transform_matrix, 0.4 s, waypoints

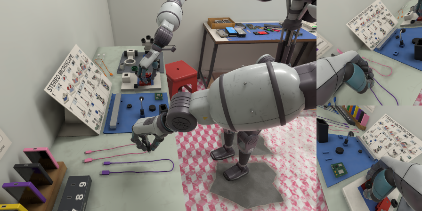R 628 -239 861, 0 -2 -100, 97 26 -1, 32, tips 21 32 153, 34 84 154, 10 84 154. L 777 271 912, 0 0 -100, -78 63 0, 5, tips 22 -44 152, 33 -69 154, 9 -71 154. Base. Camera 882 694 1478, -24 -72 -65, -95 32 -1
right matrix: -0.259 0.966 -0.003 0.628 0.966 0.259 -0.019 -0.239 -0.017 -0.008 -1.000 0.861; gripper: 0.032; thumb: 0.021 0.032 0.153; index: 0.034 0.084 0.154; middle: 0.010 0.084 0.154
left matrix: -0.627 -0.779 0.001 0.777 -0.779 0.627 -0.002 0.271 0.001 -0.001 -1.000 0.912; gripper: 0.005; thumb: 0.022 -0.044 0.152; index: 0.033 -0.069 0.154; middle: 0.009 -0.071 0.154
base: 0.000 0.000 0.000

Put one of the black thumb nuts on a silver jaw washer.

right matrix: -0.657 0.754 -0.003 0.628 0.754 0.657 -0.001 -0.240 0.001 -0.003 -1.000 0.862; thumb: 0.021 0.031 0.153
left matrix: -0.627 -0.779 0.001 0.778 -0.779 0.627 -0.002 0.271 0.001 -0.002 -1.000 0.913; gripper: 0.000; thumb: 0.026 -0.067 0.143; index: 0.030 -0.054 0.148; middle: 0.008 -0.059 0.148
